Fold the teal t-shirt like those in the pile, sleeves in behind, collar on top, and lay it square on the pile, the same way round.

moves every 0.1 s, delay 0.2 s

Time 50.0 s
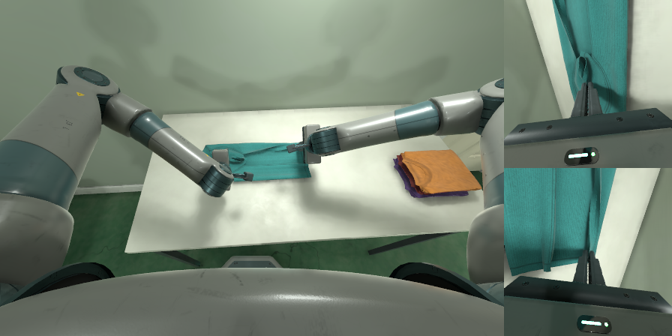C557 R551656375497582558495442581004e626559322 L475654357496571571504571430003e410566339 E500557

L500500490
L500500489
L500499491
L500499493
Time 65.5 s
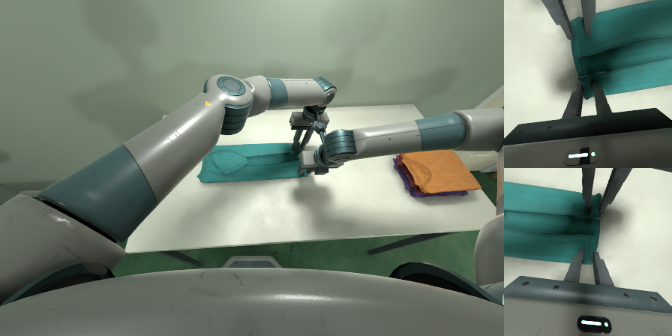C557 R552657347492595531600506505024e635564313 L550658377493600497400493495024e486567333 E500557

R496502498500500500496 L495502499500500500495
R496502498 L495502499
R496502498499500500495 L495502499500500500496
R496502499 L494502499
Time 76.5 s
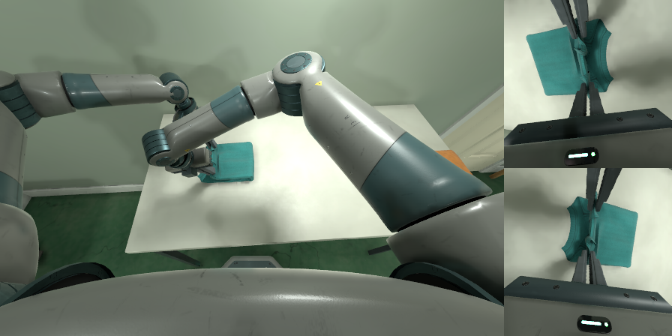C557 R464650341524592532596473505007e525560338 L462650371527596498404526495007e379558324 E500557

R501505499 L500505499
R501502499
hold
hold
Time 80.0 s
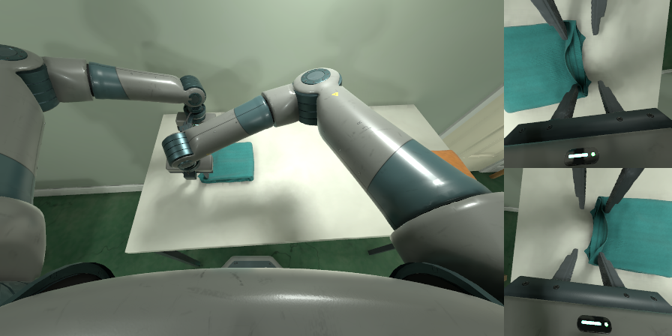C557 R450653340489595530599510505050e536568340 L448654370490599496401490495050e389552331 E500557

R490492499e492493499 L490492498
R494487499500500500497 L495487498500500500497
R500481500500500500497 L501481499
R506477499500500500496 L505477499
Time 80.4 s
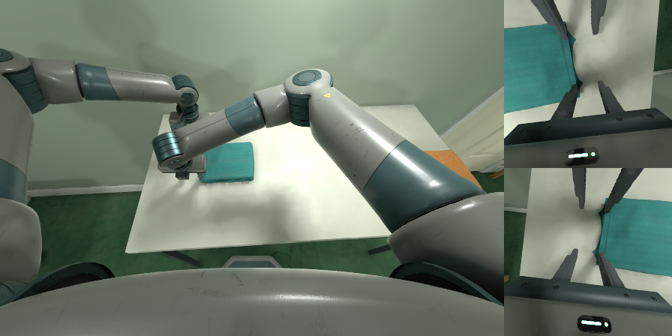C557 R445651340489595530599510505050e532566339 L444652370490599496401490495047e386550329 E500557

R513476500 L512476500
R519477500 L519477500500500500497
R525481501 L525481501e518490510
R527486501500500500495 L527486501
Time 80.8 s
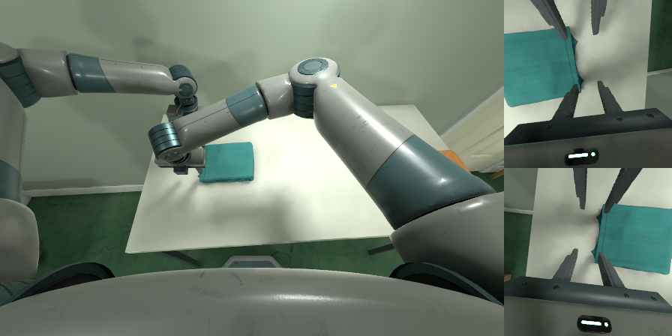C557 R449643340489595530599510505049e536561341 L447644370490599496401490495044e387547330 E500557

R520493500 L520492500
hold
hold
hold
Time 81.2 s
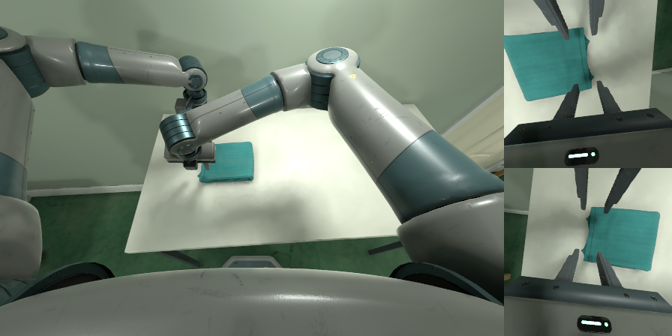C557 R455639341489595530599510505044e542558342 L454640370490599496401490495044e391544332 E500557

hold
hold
hold
hold
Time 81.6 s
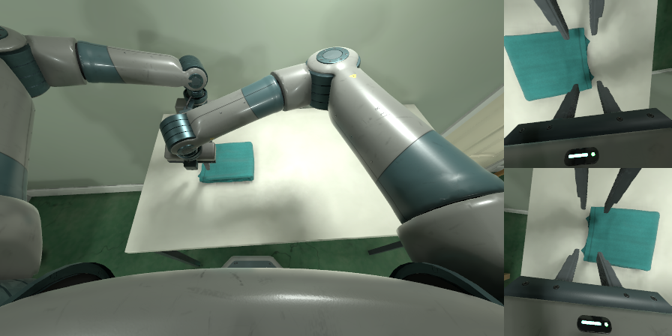C557 R456640341489595530599510505044e543558342 L454640371490599496401490495044e392544332 E500557

hold
R502499499
hold
hold
hold
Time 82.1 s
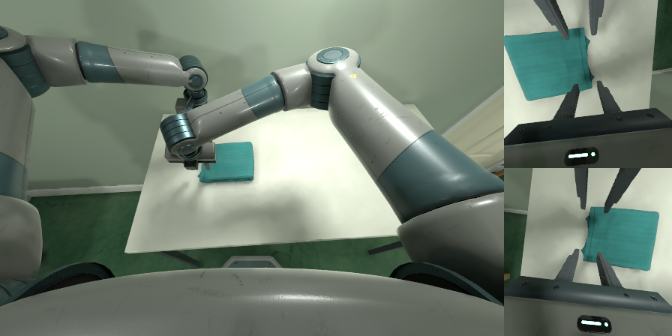C557 R456640341489595530599510505044e543558342 L454640371490599496401490495044e392544332 E500557

hold
R505499500 L505499499
R509498500499500501500 L509499499499500501500
R514498501 L514498499498500501500
R517498501 L517498500498500501500
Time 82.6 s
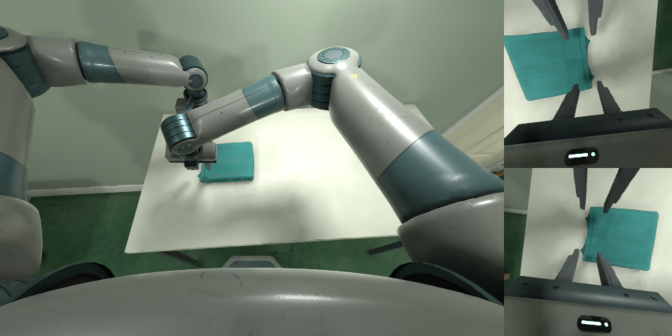C557 R457640341489595530599510505044e545558343 L455640371490599496401490495044e393544333 E500557

R519499501499500500500 L520498500498500500500
R521499501498500500500e521498502 L522498500498500500500
R523499502497499501500e526497502 L524498500497500501500
R525499502 L525498500497499501500
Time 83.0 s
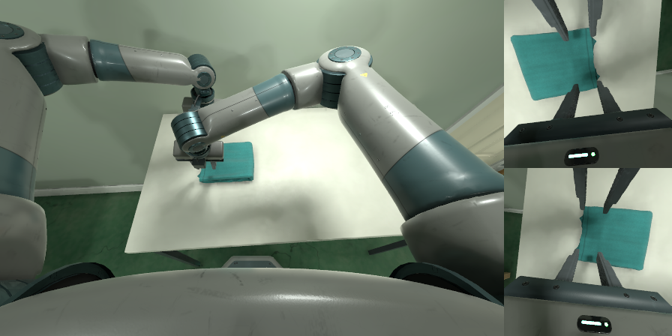C557 R462639342488595529599511505044e551558343 L461640371490599493401489495044e399545336 E500557

R527499502498500501500 L527499499496499501500
R528499502497500501500 L528498500496499501497
R529499502497500501500 L529498499496500501500
R530500501497500501500 L529498500496500501500e532505509
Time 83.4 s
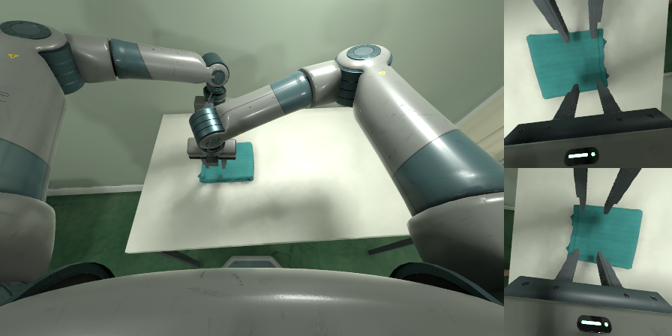C557 R471640343487596526599512505044e562557344 L470640371489599489401488494044e408546340 E500557

R530500500 L530499499496500500500e532503508
R530500501498500500500 L531500500497499501500
R531503501498499500500 L532503500
R533505501499499501500e537500494 L533506501
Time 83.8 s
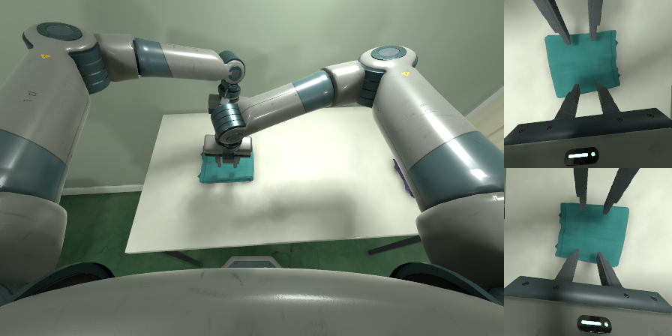C557 R482640343486596523599513505044e574558343 L480640371488598483401487495041e420548342 E500557

R533509501 L532509501
R530511501500500501500 L529511501500500501500
R522513500 L522512500
R515514499 L515513499
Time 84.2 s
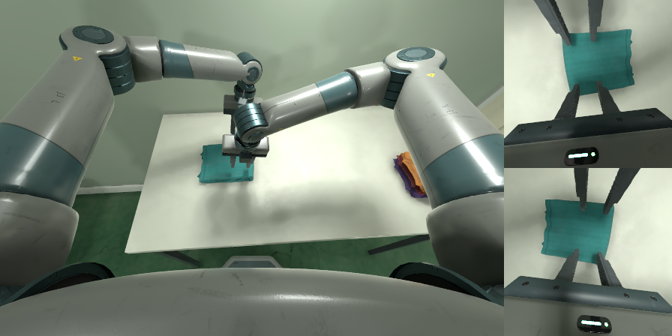C557 R493642344484596522599515506044e586558341 L492642372487597482401485494041e431551344 E500557

R508513499 L508513499
R503512499 L504512500
R501512499 L501512499
R501512500 L501512499
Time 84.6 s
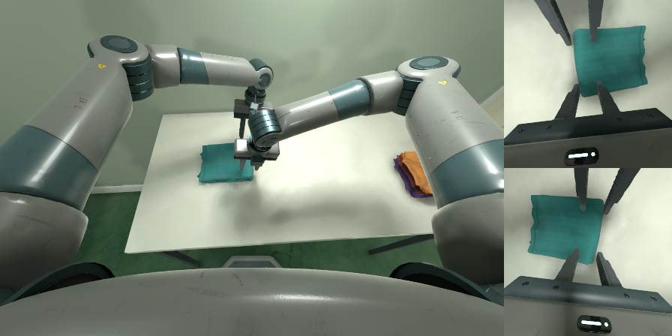C557 R499647344484596521599515506044e591562339 L497647372486597482401484494041e436555344 E500557

R501512500 L500512499e506507500
R501511499 L500511499
R501511499 L500510499
R500510499 L500510499
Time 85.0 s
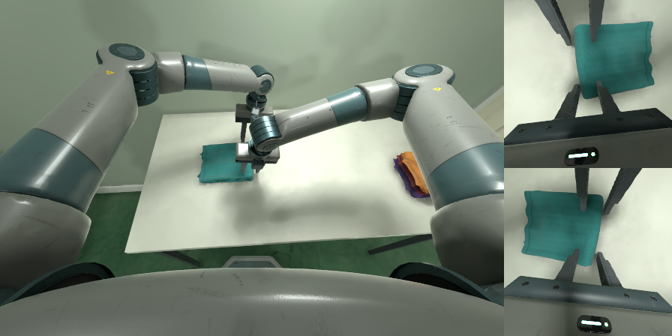C557 R499652344484596521599515506044e591565338 L497652372486597482401485494041e438557344 E500557

R500509499 L500509499
R499508499e499504500 L500508499
R499506499e499503500 L500506499
R500505499e500502500 L500505499
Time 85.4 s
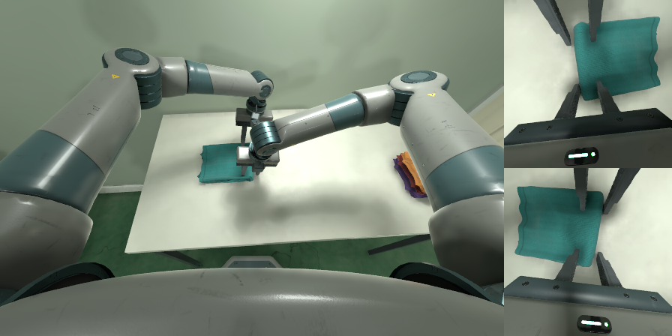C557 R499656344484596521599515505044e591568338 L498656372486597482401485494041e438560344 E500557

R500503499 L500503499
hold
hold
hold
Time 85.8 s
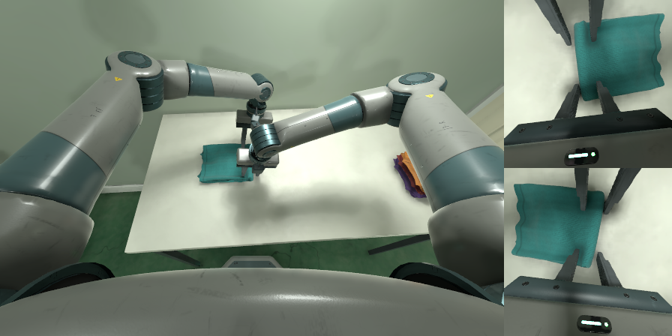C557 R499657345484596522599515506044e590568338 L498657372486597482401485494042e439561344 E500557

R499501499500500501500 L498501499
R498501499500500501494 L497501499500500501496
R497501499
R496501499500500501491 L497501498500500501495
R497501499500500502500 L496501498500500502500
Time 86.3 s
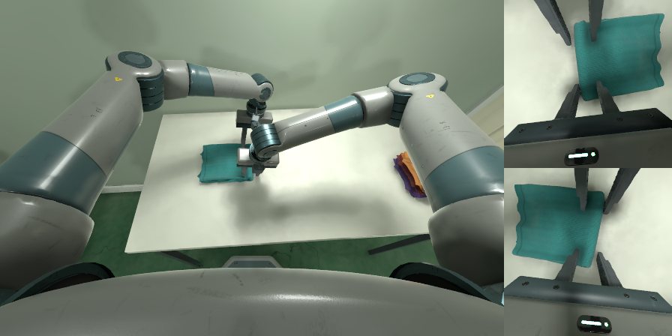C557 R499657345483596522599516506038e591569338 L497657373485597482401484494038e439560344 E500557

R497501499500500502494 L496501499500500502495
R497501499500500503500 L497501499500500503500
R497501499500500503496 L497501499500500502496
R497501499 L496501499500501503500
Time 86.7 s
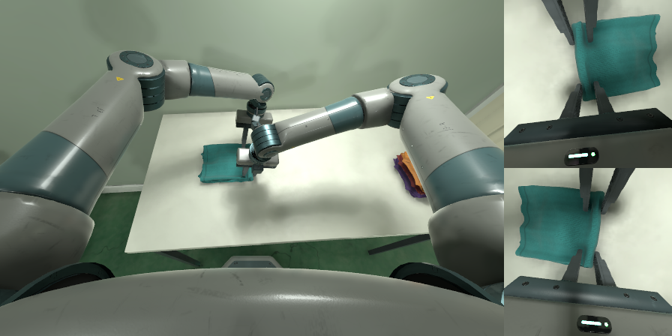C557 R498657345481596522598518505029e592569338 L496657372483597482402481494029e440560344 E500557

R497501499500500502494 L496501499500500503494
R496501499499500503500 L496501499
R497501499499500503496 L496501499499500502495
R497501498500500503500 L496500499499500503500
